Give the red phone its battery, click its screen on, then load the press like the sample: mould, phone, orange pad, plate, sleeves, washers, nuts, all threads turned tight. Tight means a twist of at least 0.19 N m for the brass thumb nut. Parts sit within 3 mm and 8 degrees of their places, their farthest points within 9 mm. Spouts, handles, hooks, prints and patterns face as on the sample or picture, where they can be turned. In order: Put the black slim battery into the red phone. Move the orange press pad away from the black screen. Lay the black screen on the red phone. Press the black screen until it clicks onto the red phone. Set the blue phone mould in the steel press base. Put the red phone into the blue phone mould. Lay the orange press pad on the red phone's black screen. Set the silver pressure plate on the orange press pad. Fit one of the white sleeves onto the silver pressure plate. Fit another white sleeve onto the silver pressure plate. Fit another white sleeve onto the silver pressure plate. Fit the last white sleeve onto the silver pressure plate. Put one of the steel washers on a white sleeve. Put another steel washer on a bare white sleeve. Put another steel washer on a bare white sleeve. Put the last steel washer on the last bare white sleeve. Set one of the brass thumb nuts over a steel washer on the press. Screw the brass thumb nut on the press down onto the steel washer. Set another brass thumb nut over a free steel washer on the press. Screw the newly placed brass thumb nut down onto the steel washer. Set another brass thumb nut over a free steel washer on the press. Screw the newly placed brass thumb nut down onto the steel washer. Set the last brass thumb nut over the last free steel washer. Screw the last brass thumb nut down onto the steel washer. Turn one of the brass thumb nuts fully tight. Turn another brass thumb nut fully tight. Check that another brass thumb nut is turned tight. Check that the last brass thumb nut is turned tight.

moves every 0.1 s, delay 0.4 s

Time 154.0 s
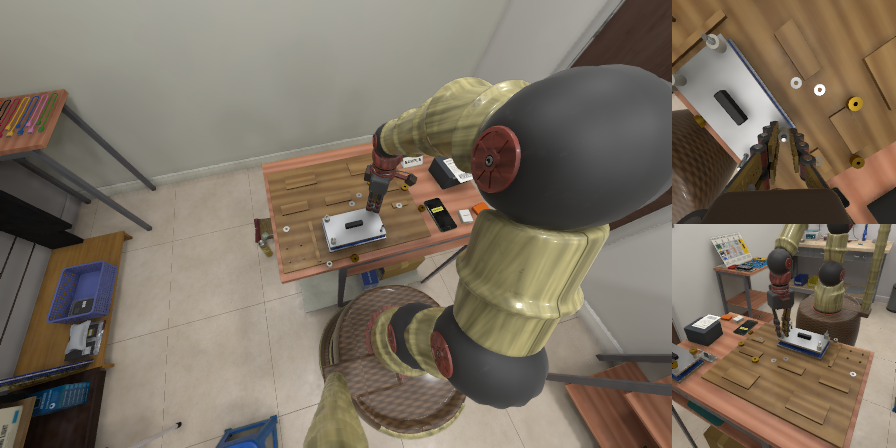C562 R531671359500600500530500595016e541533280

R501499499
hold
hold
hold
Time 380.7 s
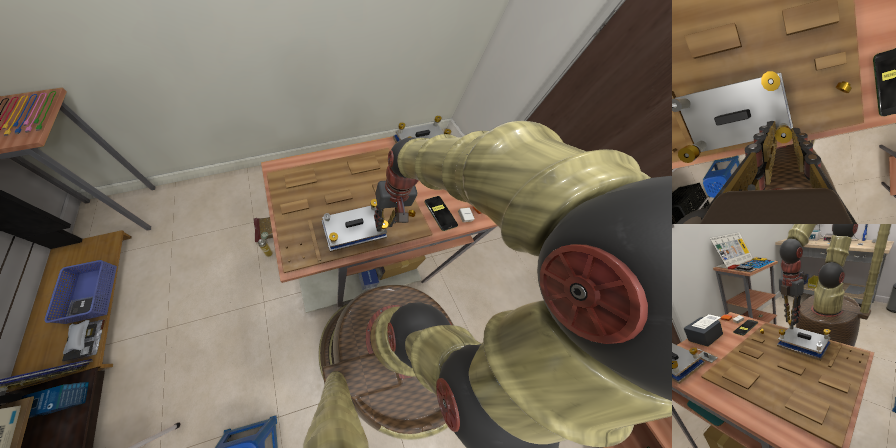C562 R537664339500600500600500498025e543531256

R500498500500558500500
R501498500500558500500
R501498500500559500500
R501498500500559500500
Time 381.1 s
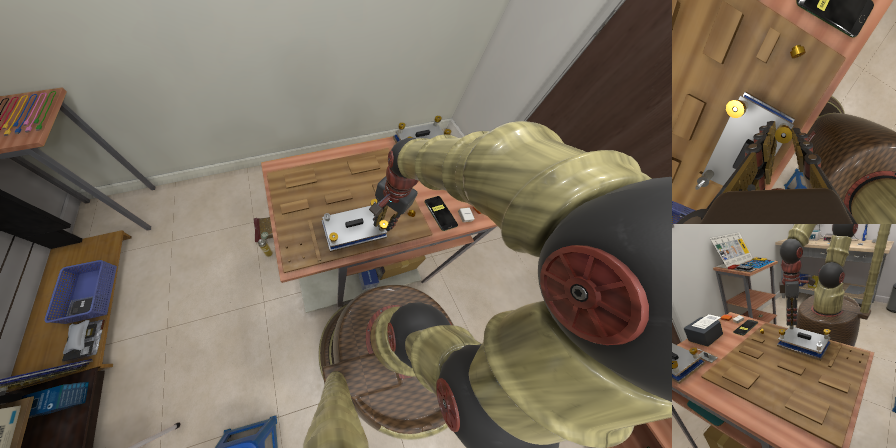C562 R537664339500600500566500425025e543531256

R501498500500558500500
R501498500500558500500
R501498499500558500500
R501498499500554500510
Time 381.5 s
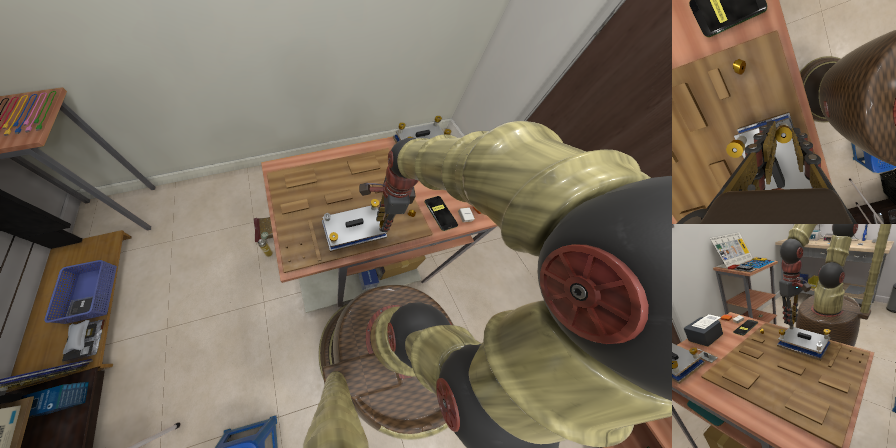C562 R537664339500600500488500401025e543531256

R501498499500535500508
R501498499500514500500
hold
hold
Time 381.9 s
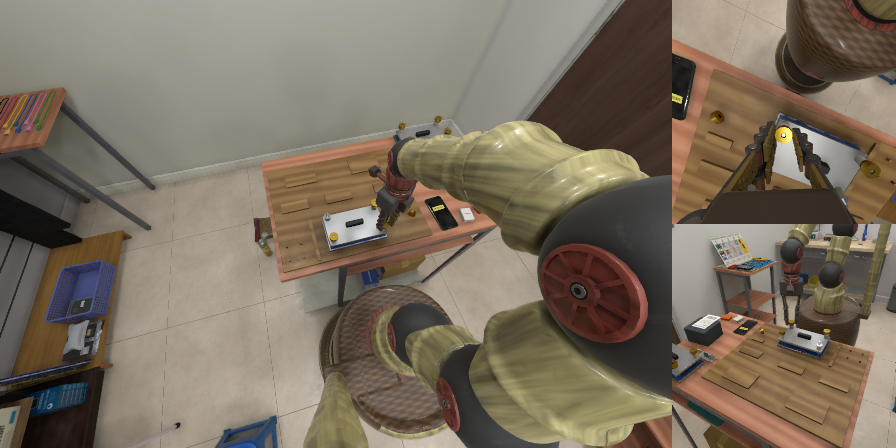C562 R537664339500600500419500442025e543531256

hold
hold
hold
R501499499500477500500
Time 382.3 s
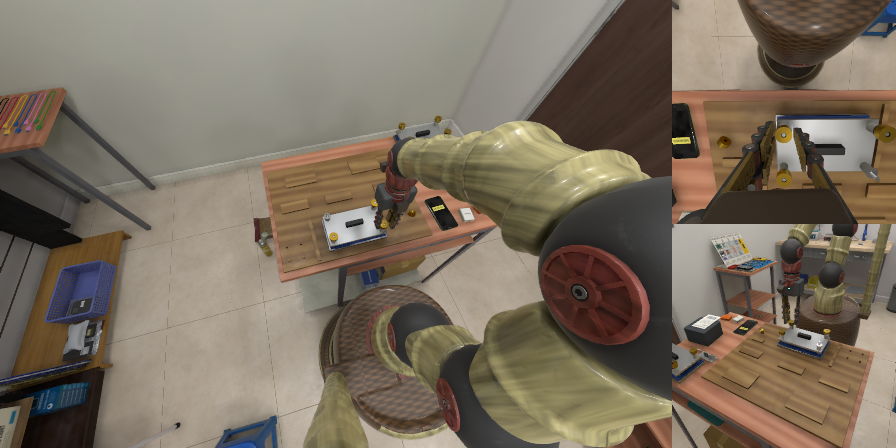C562 R537664339500600500405500470033e543531256

R501499499500454500500
R501499499500443500500
R501499499500442500500
R501498499500441500500
R501498499500442500500
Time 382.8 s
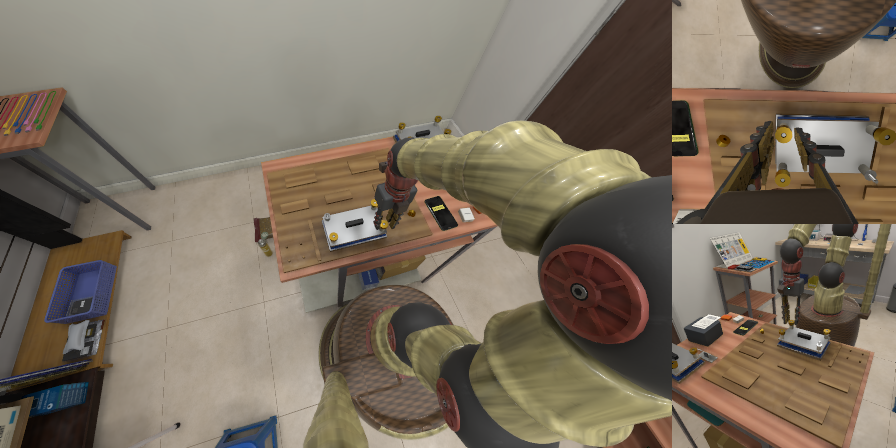C562 R537664339500600500409500459033e543531256

R501499500500442500500
R501499500500442500500
R501499499500442500500
R501498499500442500500
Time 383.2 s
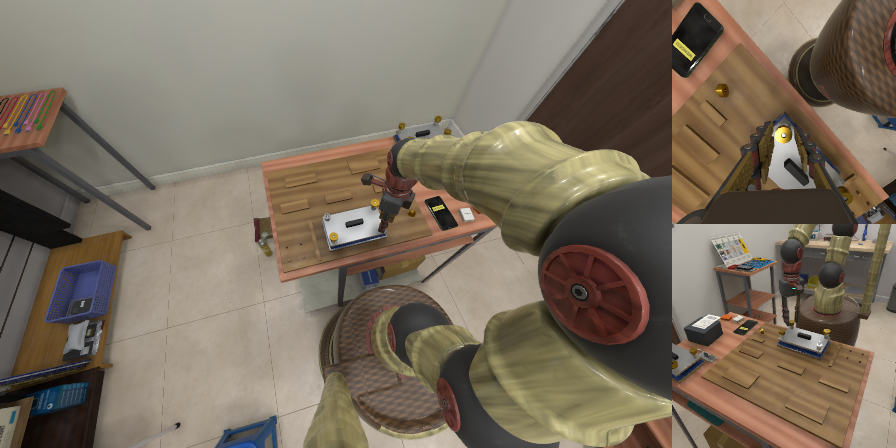C562 R537664339500600500468500405033e543531256

R501499499499442500500
R501499500499442500500
R501499499500442500500
R501498499500442501500
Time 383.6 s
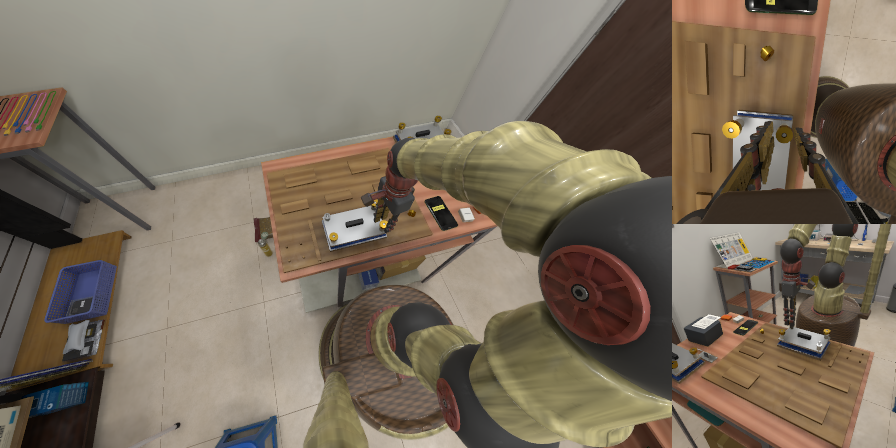C562 R537664339500600500549500413033e543531256

R501498499500442500500
R501499500500442500500
R500499499500441500500
R500499499500441500500
